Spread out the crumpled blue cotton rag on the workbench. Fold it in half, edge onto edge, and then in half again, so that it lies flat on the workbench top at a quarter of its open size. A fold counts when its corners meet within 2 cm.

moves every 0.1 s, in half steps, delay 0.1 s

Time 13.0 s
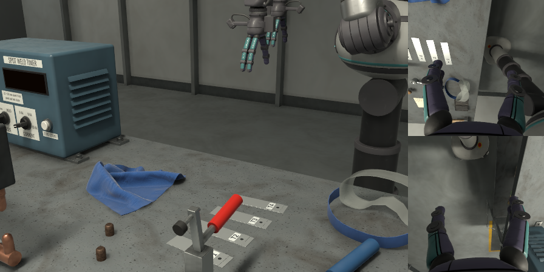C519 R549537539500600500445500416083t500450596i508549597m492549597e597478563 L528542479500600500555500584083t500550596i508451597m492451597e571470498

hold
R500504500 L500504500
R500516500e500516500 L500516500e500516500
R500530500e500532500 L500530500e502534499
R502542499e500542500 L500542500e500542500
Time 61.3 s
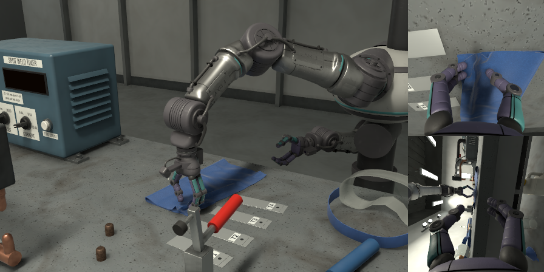C519 R546603504417500445490598515030t500479596i508520597m492520596e627612559 L490599434499600501427498568026t500519596i508482596m492482596e527533468

L508478499i500499500m500499500
L506484500
L502492499
L500496500
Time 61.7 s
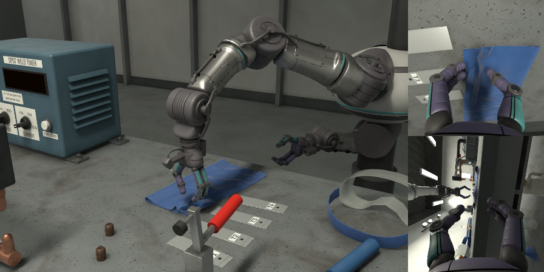C519 R546603504417500445490598515030t500479596i508520597m492520596e627612559 L492595434499600501427498568027t500520596i508481597m492481597e528529469

hold
hold
L508496522500520500500t500499500i500501500m500501500
L517492547500540500500t500497500i500502500m500502500e510472539
L524488570500560500500t500492498i500506499m500506499
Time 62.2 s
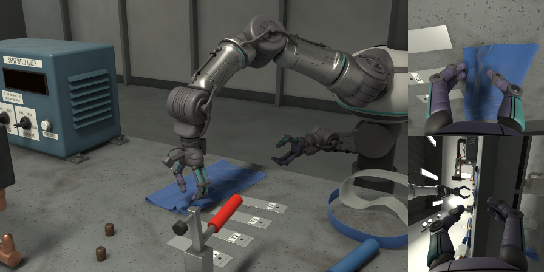C519 R546603504417500445490598515030t500479596i508520597m492520596e627612559 L492595435499600501431498572027t500520596i508481597m492481597e529528470

L528488586497574499500t500499500i500501500m500501500
L533486594497582499500i500499500m500499500
L534488598500586500500
L535494600500586500500t500502501
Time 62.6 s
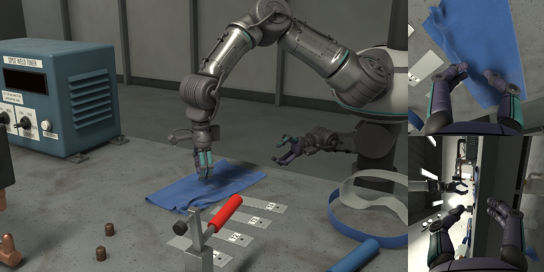C519 R546603504417500445490598515030t500479596i508520597m492520596e627612559 L498592453500600500477500597021t500516595i508484596m492484596e534518482

L534500598500584500500
L532504593500580500500
L529504585500574500500
L524504566500558500500
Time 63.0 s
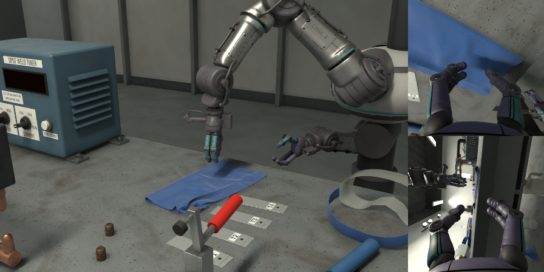C519 R546603504417500445490598515030t500479596i508520597m492520596e627612559 L506592477500600500546500589025t500518596i508483596m492483596e544510493

L517502545500538500500
L508500522500520500500
hold
L500500500
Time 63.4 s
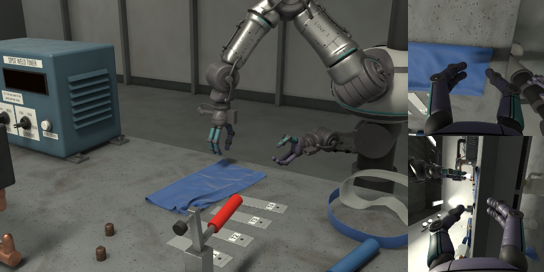C519 R546603504417500445490598515030t500479596i508520597m492520596e627612559 L509592485500600500566500575025t500519596i508482596m492483596e546509495

hold
L500502500t500499500i500501501m500501501
L501516502501500497500t500495499i500502500m500502500
L499532503503500497500t500499500i500501500m500501500
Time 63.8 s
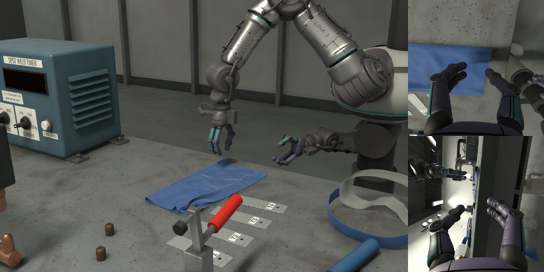C519 R546603504417500445490598515030t500479596i508520597m492520596e627612559 L510594485501600500566499575023t500517596i508483597m492483597e545510494

L497536503503500497500
L499534503
L501528502502500499500
L501520502
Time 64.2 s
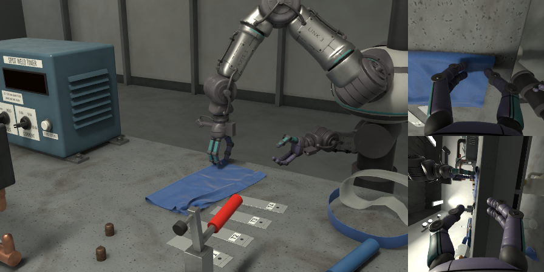C519 R546603504417500445490598515030t500479596i508520597m492520596e627612559 L509601486502600502566497575022t500517596i508484597m492484597e541513493

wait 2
L500504500
Li500499501m500499501
Lt500498500i500501501m500500501
Lt500495500i500504501m500504501
hold
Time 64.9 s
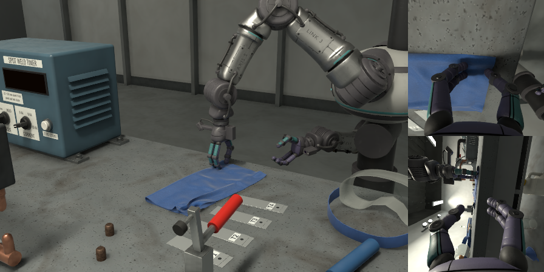C519 R546603504417500445490598515030t500479596i508520597m492520596e627612559 L509602486502600502566497575021t500517596i508484596m492484596e540514493

Lt500495500i500505500m500505500
Lt500495500i500505500m500505500
Lt500495500i500505500m500505500
Lt500495500i500505500m500505500
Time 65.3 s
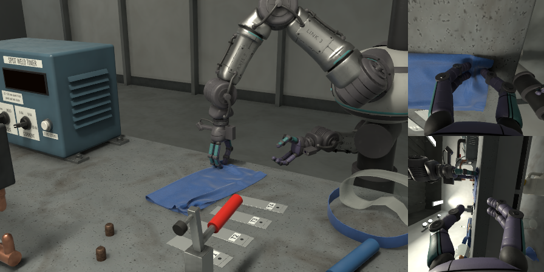C519 R546603504417500445490598515030t500479596i508520597m492520596e627612559 L509602486502600502566497575009t500510596i508490597m492490597e540514493

Lt500495500i500505500m500505500
Lt500495500i500505500m500505500
Lt500499500i500505500m500505500
L499504498i500505500m500505500
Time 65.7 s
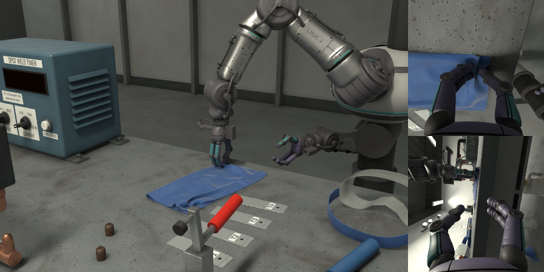C519 R546603504417500445490598515030t500479596i508520597m492520596e627612559 L509602486502600502566497575004t500509597i508493597m492493597e540514493

Li500506500m500506500
Lt500499499i500506499m500506499
L502502499i500506499m500506499
Lt500494498i500504498m500503498
Lt500489495i500507496m500507496
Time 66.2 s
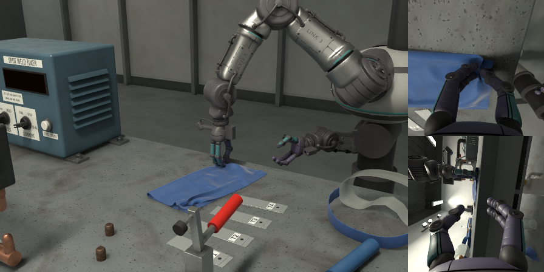C519 R546603504417500445490598515030t500479596i508520597m492520596e627612559 L509602486502600502566497575000t500510596i508498597m492498597e540514493

L501504502t500484492i500510494m500510494
L500504500t500484492i500511494m500511494
hold
hold
L500504500
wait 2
L504500518496498501500
L509496535495498504500
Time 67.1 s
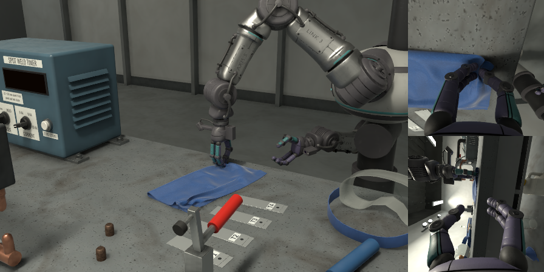C519 R546603504417500445490598515030t500479596i508520597m492520596e627612559 L509602487502600501566498575000t500509596i508498597m492498597e541514494

L511496547497494503500
L511498552498490501500
L509498554500490500500
L509498552500490500500
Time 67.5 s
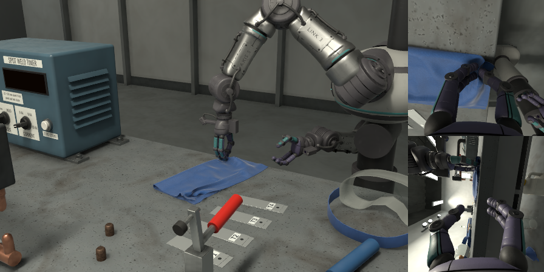C519 R546603504417500445490598515030t500479596i508520597m492520596e627612559 L512601498500600500562500579000t500508596i508498597m492498597e545514503

L508498544500490500500
L506498532500492500500
L502500516
L501500504
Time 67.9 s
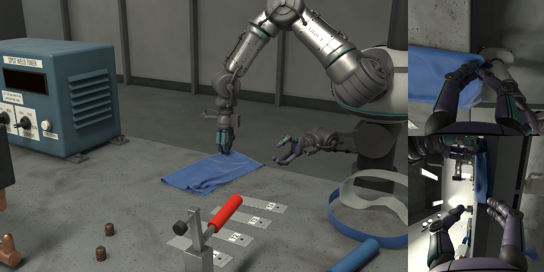C519 R546603504417500445490598515030t500479596i508520597m492520596e627612559 L513601505500600500557500582000t500508596i508498597m492498597e548516508

hold
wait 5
R487510494490496508500t500498500i500502500m500502500
R472520489480494516500t500497500i500503500m500503500
R464524488475494520500
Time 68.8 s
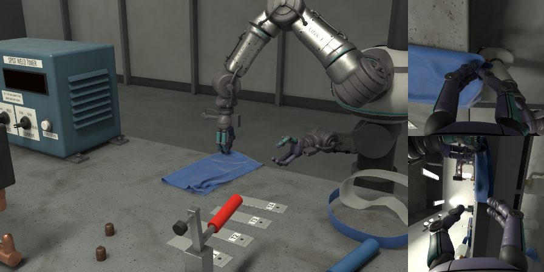C519 R545604504417497444488599512031t500478596i508521597m492521596e626612559 L513601505500600500557500582000t500508596i508498597m492498597e548515508

R464526488475492520500
R468524488477494517500
R475520490480494514500
R485512495490496508500
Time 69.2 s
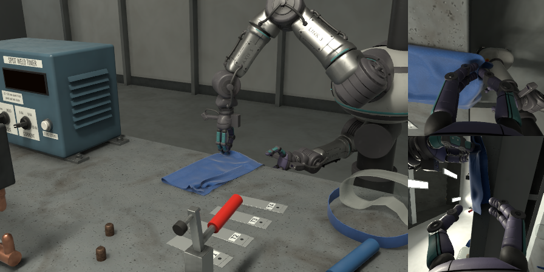C519 R537610501423473443473596491035t500476596i508523597m492523596e614609555 L513601505500600500557500582000t500508596i508498597m492498597e548515508

R496502500497500503500
hold
hold
R496498512503504497500t500502500i500498500m500499500 L483498500500486500500
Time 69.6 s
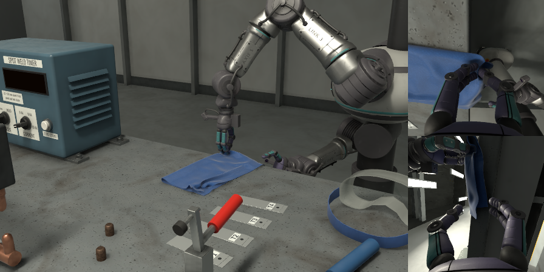C519 R536610501424469443470595488036t500476596i508523597m492523596e613609555 L513601505500600500557500582000t500508596i508498597m492498597e548515508

R489498528504508494500t500504499m500498500 L463498499500474500500
R483498534506512493500t500509498i500494499m500494499 L454500498500466500500
R476496532505514492500t500501500i500499500m500499500 L452500497500464500500
R468494533505516490500 L452498497501462502500
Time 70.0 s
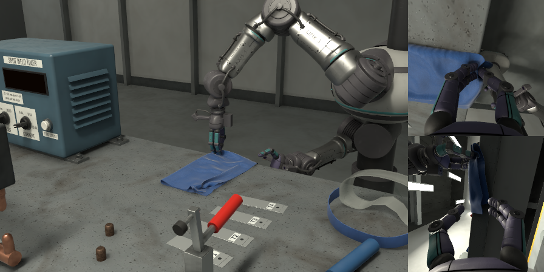C519 R533610505420473446473596493030t500480595i508521596m492521596e614609556 L506601505500600500543500590000t500508596i508498597m492498597e546519509

R462492535507518489500t500496501 L452498497501462502500
R458492531507518489500 L450498497500464500500
R456494525505518490500 L450498497500464500500
R459494522504516492500 L452500497500462500500
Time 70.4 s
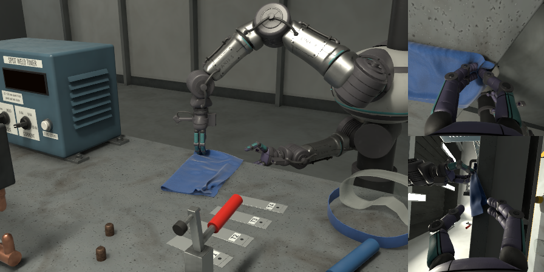C519 R525609513412482456480598500031t500478596i508521597m492521596e613609555 L496601504500600500516500599000t500508596i508498597m492498597e541525509

R465494520504514492500 L454500498500464500500
R471496515504512494500 L457498499500468500500
R479498512502510495500 L465498498501474502500
R488498507 L480500499501484502500
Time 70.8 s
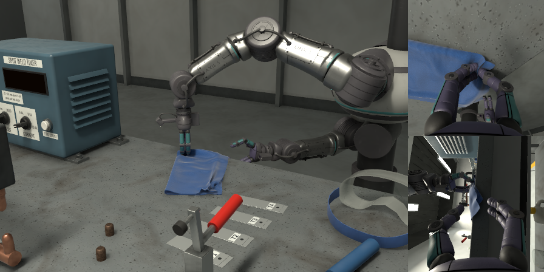C519 R517608517407489466486599505031t500478596i508521597m492521596e609607550 L484601504500600500487500599000t500508596i508498597m492498596e534534506

hold
hold
L502498499
hold
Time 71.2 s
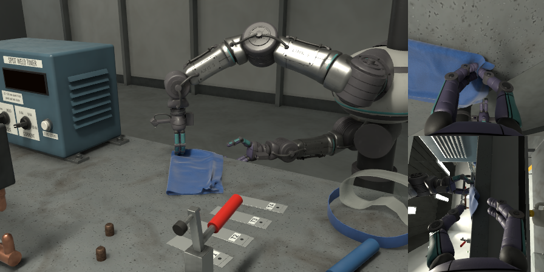C519 R516608518406490467487599505031t500478596i508521597m492521596e608607550 L483601504499600500482500598000t500508596i508498597m492498596e534535505

hold
R500498500
hold
Re495498510
hold
Re496498512 L500500500
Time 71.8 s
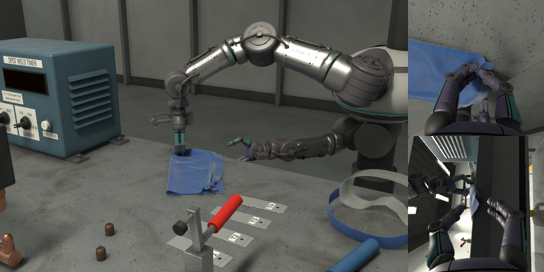C519 R515608518406490467487599505031t500478596i508521597m492521596e608607551 L483600504499600500483500598000t500508596i508498597m492498596e534535505

hold
Re493496515
Re489494523
Re486494526
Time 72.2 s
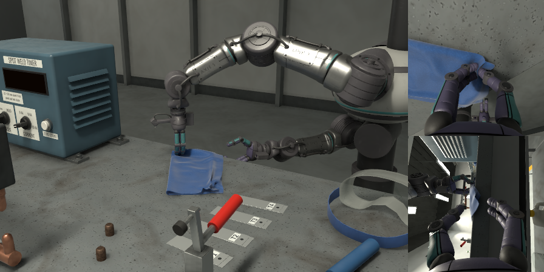C519 R515608518406490467487599505031t500478596i508521597m492521596e606606555 L483601504499600500483500598000t500508596i508498597m492498596e534535505

Re483490530
Re477484536
Re470476541
Re466470540
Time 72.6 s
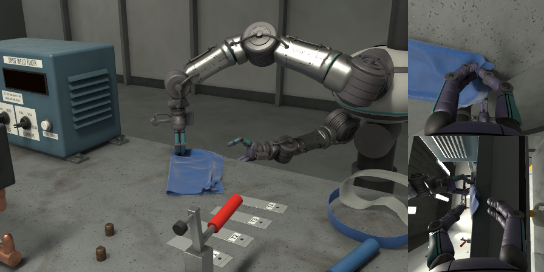C519 R515608518406490467487599505031t500478596i508521597m492521596e603604560 L483601504499600500483500598000t500508596i508498597m492498596e534535505

Re462464535
R495502498501502497500e466468519 L501500504
R485502495502504495500e474480499 L503500509499502498500
R478502491502504493500 L505498513499504498500
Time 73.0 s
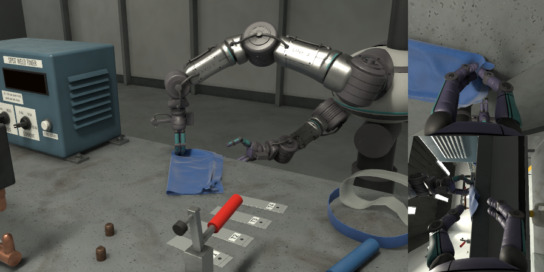C519 R515608518406491468488599506031t500478596i508521597m492521596e596597567 L483601504499600500483500598000t500508596i508498597m492498596e534535505

R478500491502504493500 L504498516
R479498491502502495500 L502498512
R479496491
R480494492499500498500
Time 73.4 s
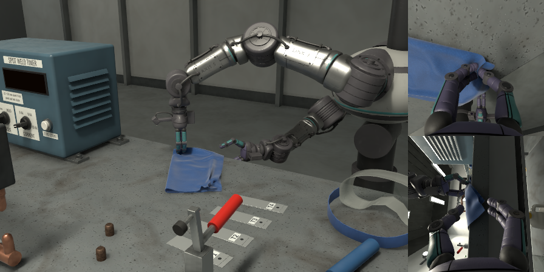C519 R510608516405495471493599507032t500478596i508521597m492521596e592595563 L484601507500600500484500599000t500508596i508498597m492498596e535535507

R482494492
R484492491
R485490493
R487490494
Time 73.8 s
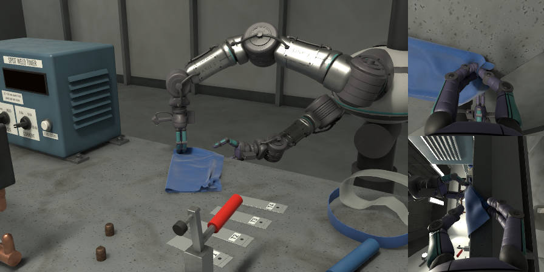C519 R506607514405496471494600507032t500478596i508521597m492521596e589593560 L484600507500600500484500599000t500508596i508498597m492498596e535535507

R489490493
R492492496
R496496500
hold
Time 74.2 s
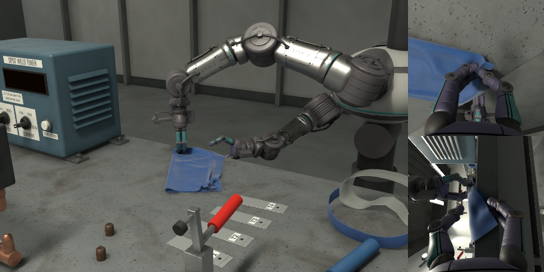C519 R504605513405496471494600507032t500478596i508521597m492521596e587591558 L484600507500600500484500599000t500508596i508498597m492498596e535535507

hold
hold
R505504502500498500500 L500500494
R510508505502496499500 L499498485
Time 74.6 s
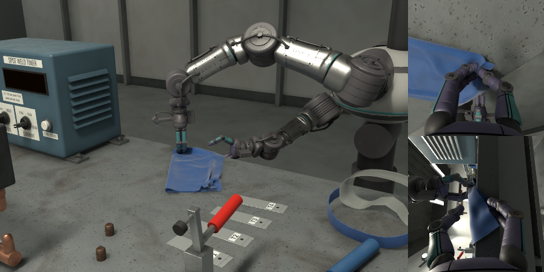C519 R504605514405496470494600507032t500478596i508521597m492521596e588591558 L484601506500600500484500599000t500508596i508498597m492498596e534535507

R512510504502494499500 L497498482500498500500
R511512507500494500500 L496498482
R510510505500494500500 L498500488
R510508505500496500500
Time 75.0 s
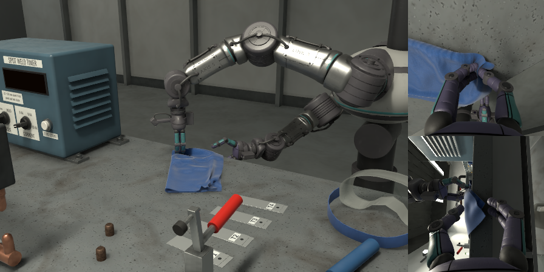C519 R506608515406497466494600508032t500478596i508521597m492521596e589592561 L483600503500600500483500599000t500508596i508498597m492498596e534535505

R506504504500498500500
R503502501500498500500
hold
hold
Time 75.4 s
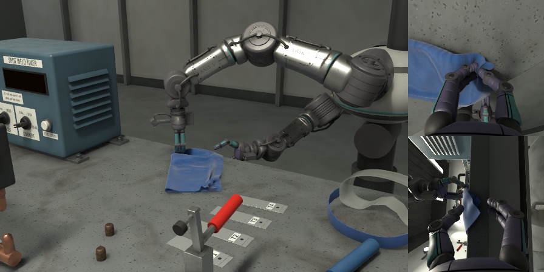C519 R507609515407497464494600507032t500478596i508521597m492521596e589592562 L483600503500600500483500599000t500508596i508498597m492498596e534535505

R489498500496486500500t500498500i500502500m500502500
R478496499493470498500i500503500
R477498500493468498500
R477496500493472498500
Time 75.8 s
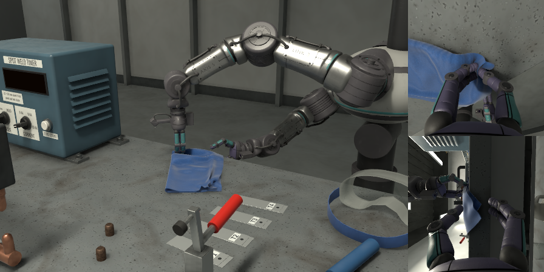C519 R504608515412496452493600504034t500477596i508522597m492522596e586588562 L483600503500600500483500599000t500508596i508498597m492498596e534535505

R484488497495482498500
R492482496
R497482497
R500480500
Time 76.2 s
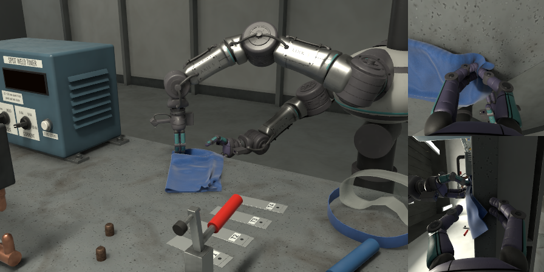C519 R501606514418495443494600500035t500476596i508523597m492523596e581581558 L483600503500600500483500599000t500508596i508498597m492498596e534535505

R503482501
R503484501
R503488501
hold
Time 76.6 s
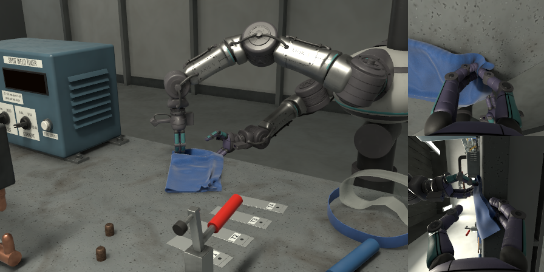C519 R501602514418495443494600500036t500476596i508523597m492523596e581580562 L483600503500600500483500599000t500508596i508498597m492498596e534535505

hold
hold
R502500499500506500500t500503500i500497500m500497500 L501500504
R501502497500512500500t500505500i500495500m500495500 L501500508
R503504497500518500500t500503500i500498500m500498500 L502500510
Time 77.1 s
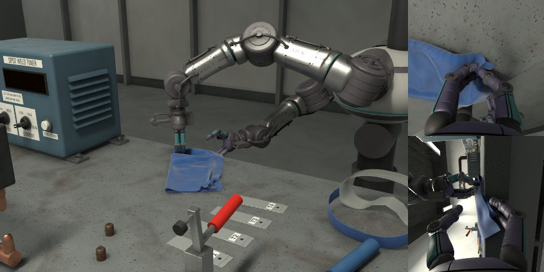C519 R501602514417495445494600500035t500477596i508523597m492523596e581581563 L483600503500600500483500599000t500508596i508498597m492498596e534535505

R503502497502522499500t500505499i500496500m500497500 L502500510
R503502497501518497500t500501500i500499500m500499500 L503500507
R501500497500512500500t500503500i500498500m500498500 L502500506
R502500499500506500500t500508498i500494499m500494499
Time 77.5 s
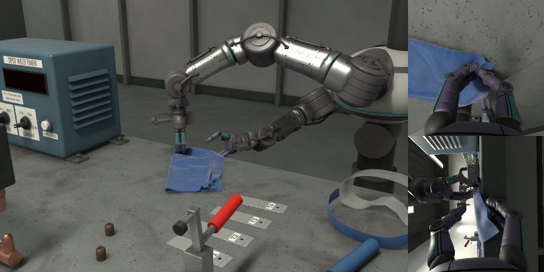C519 R502603514409496458495600501026t500481596i508519597m492519596e586588560 L483601505500600500484500599000t500508596i508498597m492498596e534535506

Rt500499500i500499500m500499500
hold
hold
Rt500498501
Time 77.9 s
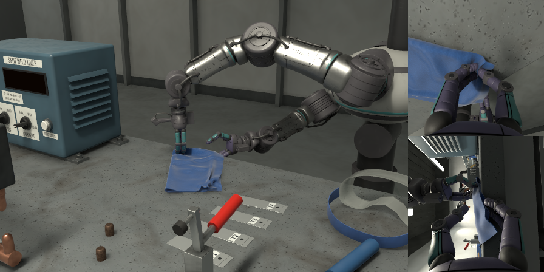C519 R502603514409496459495600501024t500482596i508517596m492517596e586589560 L483601506500600500484500599000t500508596i508498597m492498596e534535506

R499498498501496502500t500503500i500497500m500497500
R499498496503492501500t500504500i500495500m500496500
R499500496502492499500t500505500m500496500
R500500496t500505500i500495500m500496500
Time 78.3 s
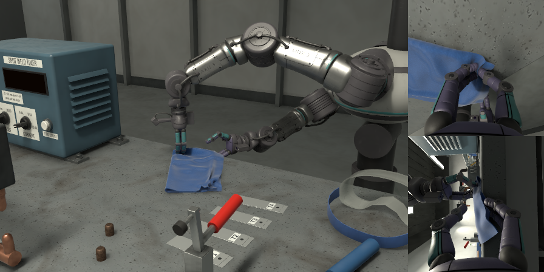C519 R502603514410496457495600502021t500483596i508516597m492516596e585588561 L483601506500600500483500599000t500508596i508498597m492498596e534535506

R500496494501496497500t500505500i500495500m500496500
R500494494502492495500t500505500i500495500
R497494493t500505500i500495500m500496500 L500498500
R497494491501496497500t500505500i500495500
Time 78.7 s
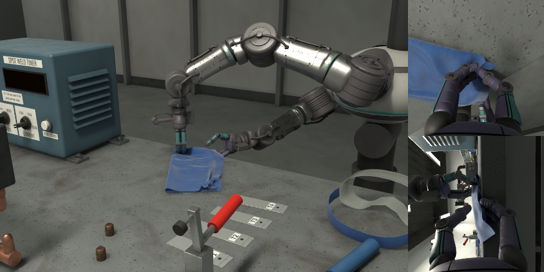C519 R502603513412499453497600503012t500489596i508510597m492514596e584586562 L483601506500600500484500599000t500508596i508498597m492498596e534535506

Rt500505500i500495500
R497492491498500501500t500505500i500495500
Rt500505500i500495500
Rt500505500i500495500
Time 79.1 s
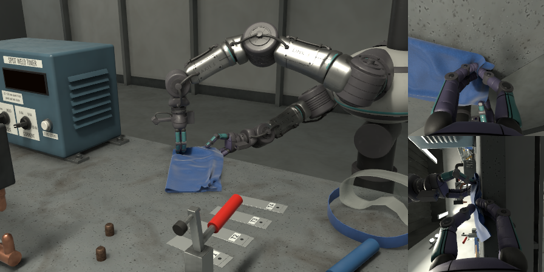C519 R501603513413501451499600504004t500495596i508505597m492515596e584586562 L483600506500600500483500599000t500508596i508498597m492498596e534535506

Rt500506500i500494500m500496501
R498494490t500506499i500493499m500501501
Rt500507496i500492496m500496500
Rt500513492i500487493m500491498
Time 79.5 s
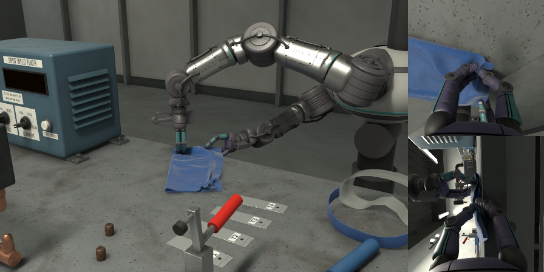C519 R502602513413501452498600504002t500497598i508504599m492515596e584586562 L483600506500600500483500599000t500508596i508498597m492498596e534535506

Rt500517489i500484491m500487497
R500492494t500515491
R501492497m500490498
Rt500510494i500487494m500495500
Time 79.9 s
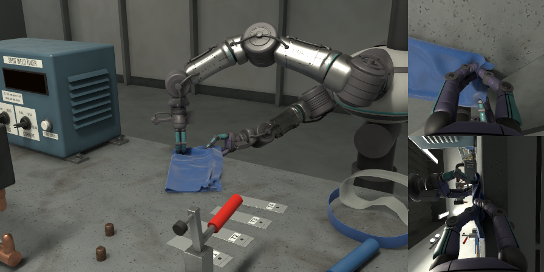C519 R501602513413500451498600504000t500501595i508503598m492509595e584586562 L483600506500600500483500599000t500508596i508498597m492498596e534535506

R501498502t500511493i500486493m500495499 L502500499
Rt500507496i500490495m500498500
Rt500506497i500491496m500500499
Rm500500499
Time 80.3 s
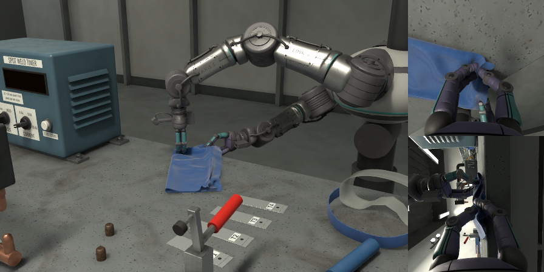C519 R501601513413500452498600503000t500500595i508503598m492509595e584586562 L483601505500600500484500599000t500508596i508498597m492498596e534535506

hold
Rm500499500
hold
R502498499502500499500 L500498500
R502494499504498500500 L500496500500498500500
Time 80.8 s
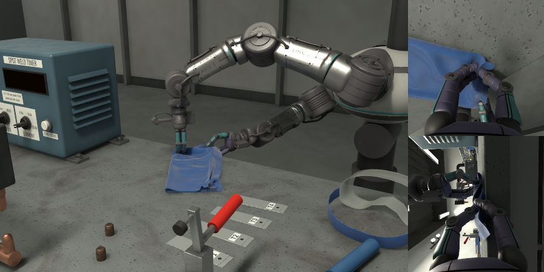C519 R501601513412500452498600504000t500500596i508503598m492510595e584586562 L483601506500600500484500599000t500508596i508498597m492498596e534535506

R500492500506498500500 L502494499500496500500
R500490500509498501500 L504492499501496502500
R499486498513496501500 L503490497501496502500
R500478496522492501500 L502484495500492500500
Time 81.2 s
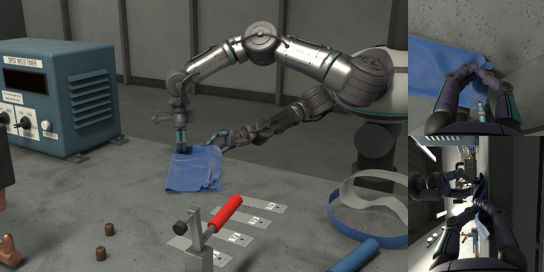C519 R501600513413502451498600508000t500500596i508503598m492510595e584586563 L484600505500600500481500598000t500508596i508498597m492498596e535534506

R500472496529490502500 L504480492500490500500
R500472496531490503500 L504478492500490500500
R500470496531490503500 L503476490500490500500
R500468496533490503500 L502474489500488500500
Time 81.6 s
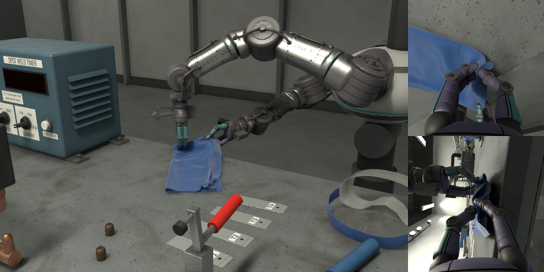C519 R501595512416511446495596527000t500500595i508503598m492510595e580575568 L484596504500600500475500597000t500508596i508498597m492498596e536531506

R499466496533488503500 L504472488500486500500
R498464494530486506500 L503468490500486500500
R500462494529486509500t500505497 L503468490500486500500
R499460492531486508500 L503468490500486500500
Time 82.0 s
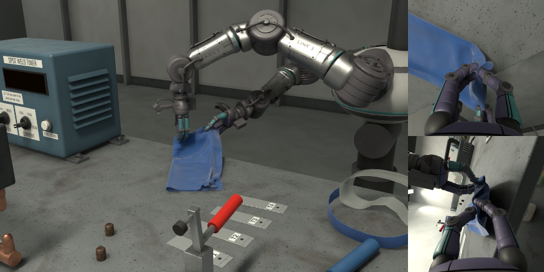C519 R501588511421522443488587549000t500501595i508503598m492510595e576559568 L485590502500600500466500594000t500508596i508498597m492498596e537528506

R499458492531486508500 L504466488500486500500
R500458494531486510500 L502466489500484500500
R499460492529486510500 L503468490499484498500
R497460493529486509500 L503468490500486500500
